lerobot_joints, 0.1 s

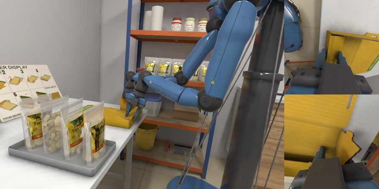R joints -12 21 73 0 -93 -11, 554 -118 765, 2 0 -100, 38 -92 1, 48. L joints -23 1 103 -6 -90 112, 471 72 798, 28 0 -96, 96 -1 28, 39. Torso joints 662. Base. Camera 235 842 1092, 23 -95 -21, -97 -25 8
{"right_j1.pos": -11.7, "right_j2.pos": 21.1, "right_j3.pos": 72.9, "right_j4.pos": -0.4, "right_j5.pos": -93.3, "right_j6.pos": -10.7, "right_grip.pos": 51, "left_j1.pos": -23.3, "left_j2.pos": 1.5, "left_j3.pos": 103.4, "left_j4.pos": -6.1, "left_j5.pos": -90.2, "left_j6.pos": 111.8, "left_grip.pos": 41, "t1.pos": 661.9, "forward.pos": 0.0, "left.pos": 0.0, "turn_left.pos": 0.0}

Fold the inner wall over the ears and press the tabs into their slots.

{"right_j1.pos": -12.4, "right_j2.pos": 21.0, "right_j3.pos": 70.3, "right_j4.pos": -1.8, "right_j5.pos": -91.5, "right_j6.pos": -11.0, "right_grip.pos": 48, "left_j1.pos": -22.2, "left_j2.pos": 4.9, "left_j3.pos": 98.1, "left_j4.pos": -4.2, "left_j5.pos": -93.1, "left_j6.pos": 112.5, "left_grip.pos": 36, "t1.pos": 660.4, "forward.pos": 0.0, "left.pos": 0.1, "turn_left.pos": 0.0}
